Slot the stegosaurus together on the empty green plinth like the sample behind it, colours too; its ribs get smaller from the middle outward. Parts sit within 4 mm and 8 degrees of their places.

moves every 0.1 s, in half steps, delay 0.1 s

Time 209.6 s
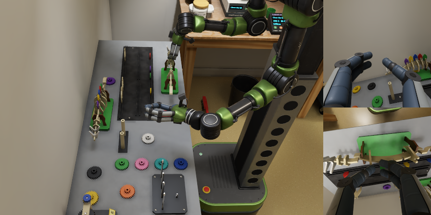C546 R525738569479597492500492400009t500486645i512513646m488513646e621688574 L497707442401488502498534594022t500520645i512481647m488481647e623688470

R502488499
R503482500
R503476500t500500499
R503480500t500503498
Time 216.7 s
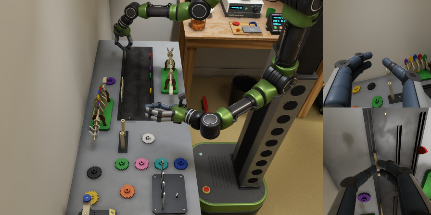C546 R461753603509600500600491502000t500493645i512508647m488509646e556675583 L497707442401488502498534594022t500520645i512481647m488481647e623688470

R522452482500486500500
R550440460500468500500
R576442438500450500500
R596446421500436497500
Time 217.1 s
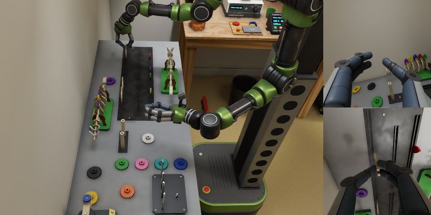C546 R465746599509600501599491513000t500493645i512508647m488509646e564680580 L497707442401488502498534594022t500520645i512481647m488481647e623688470

R603448414500430497500
R605450413500428497500
R605452413499428498500
R605452413500428497500
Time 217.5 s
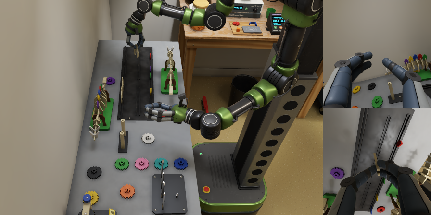C546 R482737586508600506586490549000t500493645i512508647m488509646e579686575 L497707442401488502498534594022t500520645i512481647m488481647e623688470

R605452413499428496500
R607450412499428496500
R608450413500428497500
R608450413500428497500
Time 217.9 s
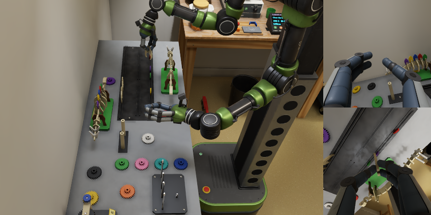C546 R499729571506599509560489580000t500493645i512508647m488509646e592689571 L497707442401488502498534594022t500520645i512481647m488481647e623688470

R606454415500428497500m500484492
R604470416500430497500
R596494421500434497500
R573532441499450498500
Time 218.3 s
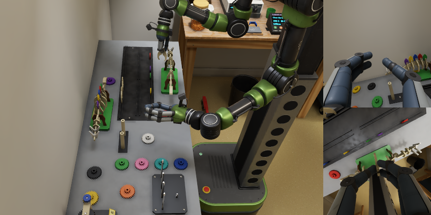C546 R516723557502599512523488597000t500493645i512508647m488509646e603690570 L497707442401488502498534594022t500520645i512481647m488481647e623688470

R545562463499470498500
R521574485
R509568496499496498500
R503544500
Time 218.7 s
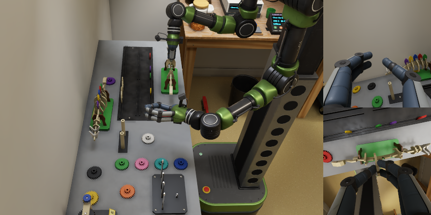C546 R524732551501599512506488599000t500493645i512508647m488509646e609690571 L497707442401488502498534594022t500520645i512481647m488481647e623688470

hold
hold
hold
hold
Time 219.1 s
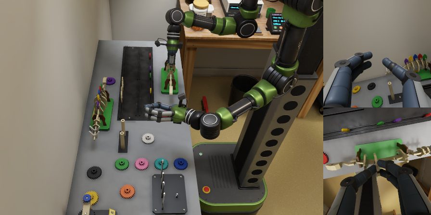C546 R524736551501599512505488599000t500493645i512508647m488509646e609690571 L497707442401488502498534594022t500520645i512481647m488481647e623688470

R504502499
R504506499500498503500
R504508499
R504508499
R503506500500500500500
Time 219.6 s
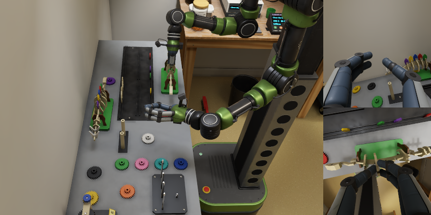C546 R524737551500599512505488599000t500493645i512508647m488509646e610690571 L497707442401488502498534594022t500520645i512481647m488481647e623688470

R503506500
R503506500
R503508500
R503510500
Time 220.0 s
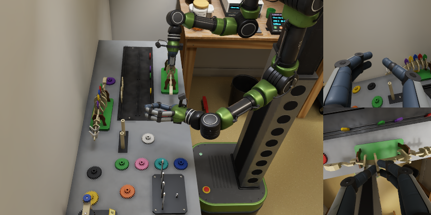C546 R524738551500599512505488599000t500493645i512508647m488509646e610690571 L497707442401488502498534594022t500520645i512481647m488481647e623688470

R503510500
R503510500t500518491i500482491
R503510500
R503510500
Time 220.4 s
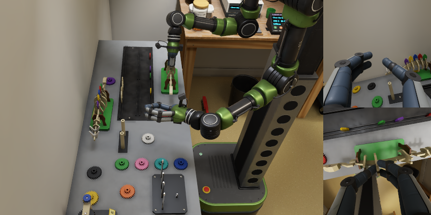C546 R524739551500599512505488599000t500492645i512508647m488509646e610690571 L497707442401488502498534594022t500520645i512481647m488481647e623688470

R503510500
R503510500
R503510500
R503508500
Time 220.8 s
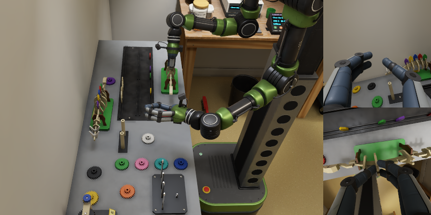C546 R524741551500599512505488599000t500492645i512508647m488509646e610690571 L497707442401488502498534594022t500520645i512481647m488481647e623688470

hold
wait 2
R503500500t500514494i500486494m500488495
R504498502t500505498i500495498m500496498
Rt500499500i500501500m500501500
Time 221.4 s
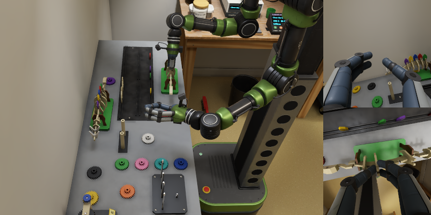C546 R524741551500599512505488599000t500492645i512508647m488509646e610690571 L497707442401488502498534594022t500520645i512481647m488481647e623688470

R502496503t500498500i500502500m500502500
R502490503t500497500i500503500m500503500
R502480503
R502464503t500499499i500502500m500501500
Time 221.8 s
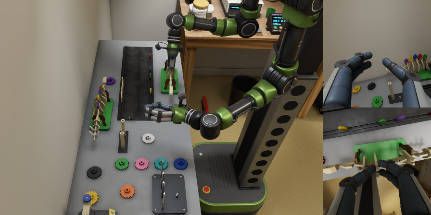C546 R524740551500599512505488599005t500488646i512510647m488512646e611690571 L497707442401488502498534594022t500520645i512481647m488481647e623688470

R502452503m500499500
R502456513497496500500
R503470522493492500500
R502486520t500499500i500501500m500501500
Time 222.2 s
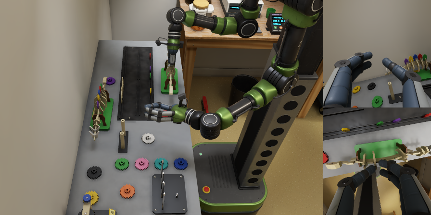C546 R524734552500599511504489599006t500488645i512512647m488512646e610690571 L497707442401488502498534594022t500520645i512481647m488481647e623688470

Rt500498501
hold
hold
hold
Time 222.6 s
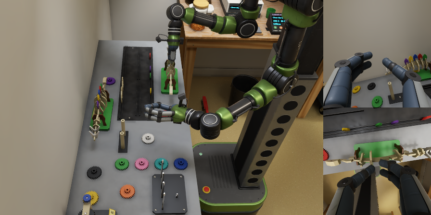C546 R524733554500600508501492600009t500486645i512513647m488513646e610690571 L497707442401488502498534594022t500520645i512481647m488481647e623688470

R503502500
R503506500
R503508500
R503508500
R503508500
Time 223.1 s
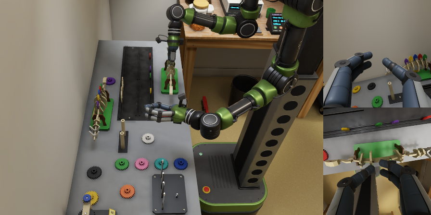C546 R524734554500600508502492600009t500486645i512513647m488513646e610690571 L497707442401488502498534594022t500520645i512481647m488481647e623688470

R503508500
R503508500
R504510502
R504510502
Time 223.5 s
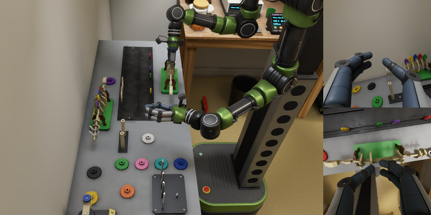C546 R524735554500600508501492600008t500487645i512513647m488513646e610690571 L497707442401488502498534594022t500520645i512481647m488481647e623688470

R504510502t500498501
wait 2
R504508502t500497501
R504510502
Rt500496502
R504512502
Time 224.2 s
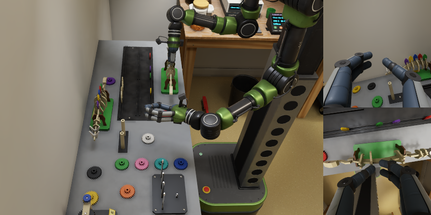C546 R524736554499600508501492600007t500488644i512513647m488513646e610689571 L497707442401488502498534594022t500520645i512481647m488481647e623688470

Rt500495502
hold
Rt500494503
hold
Rt500493503
hold
R504508502t500492503
R502502503
R502496503500500500500
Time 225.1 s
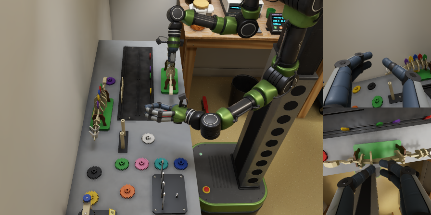C546 R524735554499600508501492600008t500487645i512513647m488513646e610690571 L497707442401488502498534594022t500520645i512481647m488481647e623688470

R502492503t500492503
R503486500
R502478499t500496502
R502476499t500504499
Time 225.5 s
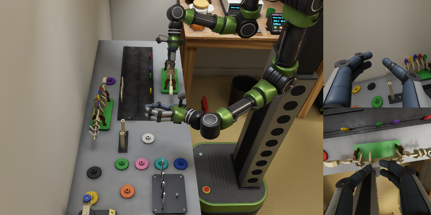C546 R524734555499600508502492600016t500479648i512513647m488513646e610690571 L497707442401488502498534594022t500520645i512481647m488481647e623688470

Rt500506498
hold
hold
hold
R490486497501474502500t500497500i500504500m500504501
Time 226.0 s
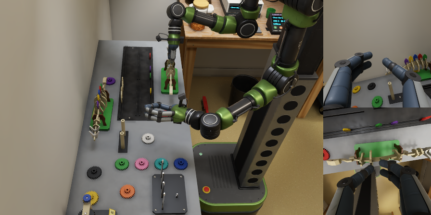C546 R524732555499600508501492600010t500485646i512513647m488513646e610690570 L497707442401488502498534594022t500520645i512481647m488481647e623688470

R477476495503446505500t500490500i500511500m500511501
R463480490507420517500
R455492488510408532500m500508500
R454502486515404541500
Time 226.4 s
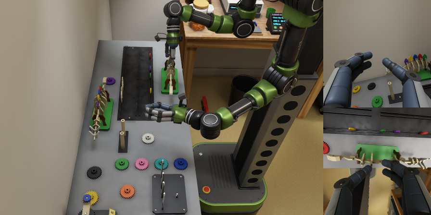C546 R520729554491599509472489595027t500477646i512522647m488522647e604690570 L497707442401488502498534594022t500520645i512481647m488481647e623688470

R457504489518402546500
R460504489523400545500
R463504490526400543500
R461506491528398536500
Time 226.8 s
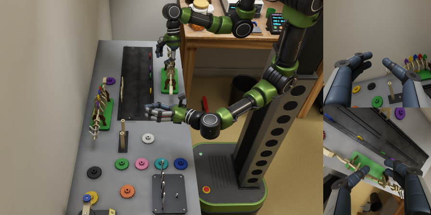C546 R511730552462592506431467565031t500475646i512524647m488524647e605690570 L497707442401488502498534594022t500520645i512481647m488481647e623688470

R459506490532398531500
R459506490536396523500
R461508491539396517500
R463510492540396508500
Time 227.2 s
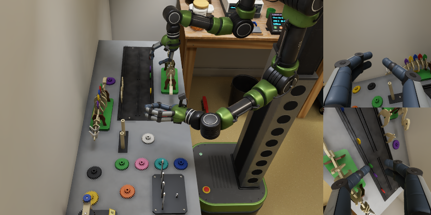C546 R504731550446584494416447510031t500475646i512524647m488524647e602690570 L497707442401488502498534594022t500520645i512481647m488481647e623688470

R463510492541396503500
R463510492543396494500
R461510491542396487500
R456512490541398475500
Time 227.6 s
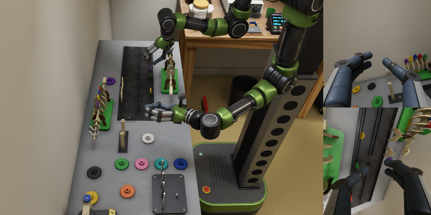C546 R497733548452586483429451449031t500475646i512524647m488524647e593689568 L497707442401488502498534594022t500520645i512481647m488481647e623688470

R450514489540402467500
R446514487538402461500
R445514485535402460500
R448514486530398466500
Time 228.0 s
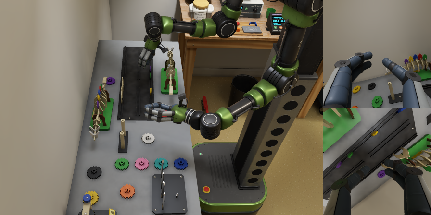C546 R489736546479596484465477409031t500475646i512524647m488524647e575685562 L497707442401488502498534594022t500520645i512481647m488481647e623688470

R449514487523396474500
R450514489514392485500
R450514489507390493500
R450516489502388496500
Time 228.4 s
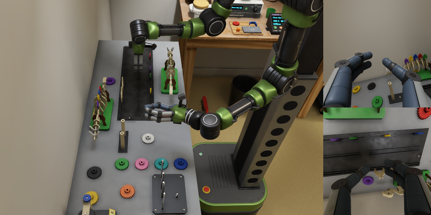C546 R480739544503600491529491405031t500475646i512524647m488524647e566680558 L497707442401488502498534594022t500520645i512481647m488481647e623688470

R453516489499388498500
R453516489497388500500
R453514489497388502500
R450516489498388504500
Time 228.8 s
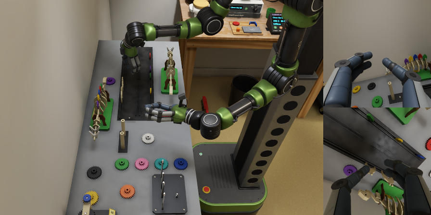C546 R473741542509599494575489435031t500475646i512524647m488524647e563679558 L497707442401488502498534594022t500520645i512481647m488481647e623688470

R450518489499390506500
R459528490499406506500
R468534493498426504500
R482528496498454504500
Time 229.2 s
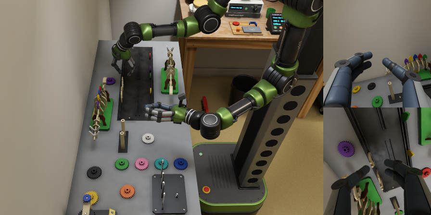C546 R465745540510600500599490488031t500475646i512524647m488524647e560678559 L497707442401488502498534594022t500520645i512481647m488481647e623688470

hold
hold
hold
hold
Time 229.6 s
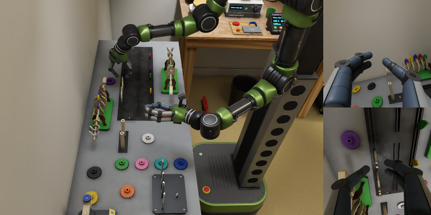C546 R463748540508600501600491503031t500475646i512524647m488524647e559677560 L497707442401488502498534594022t500520645i512481647m488481647e623688470

hold
hold
R501510502t500506500i500494500m500495500
R503520500499500498500
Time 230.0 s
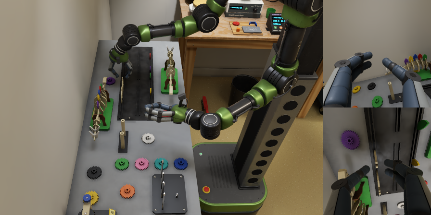C546 R463748540508600501600492503029t500476646i512523647m488523647e559677560 L497707442401488502498534594022t500520645i512481647m488481647e623688470

R503530500t500507500i500494500m500495500
R503534500t500507500i500494500m500494500
R501532502t500507500i500494500m500495500
R501526502t500507500i500494500m500494500
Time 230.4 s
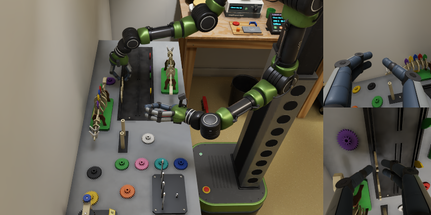C546 R463754540509600500600491503012t500486646i512514647m488516647e557676559 L497707442401488502498534594022t500520645i512481647m488481647e623688470

R503516500t500507500i500494500m500494500
Rt500507500i500494500m500494500
R503500500t500506500i500494500m500494500
Rt500502499i500499499m500494499
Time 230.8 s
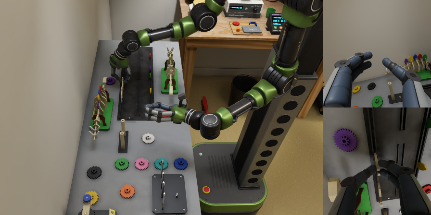C546 R463756540509600500600491503002t500491647i512510648m488511647e557676559 L497707442401488502498534594022t500520645i512481647m488481647e623688470

Rt500507497i500495498m500496498
Rt500515492i500489494m500491495
R501496502t500521488i500483492m500486493
R501490502t500522487i500482491m500484492
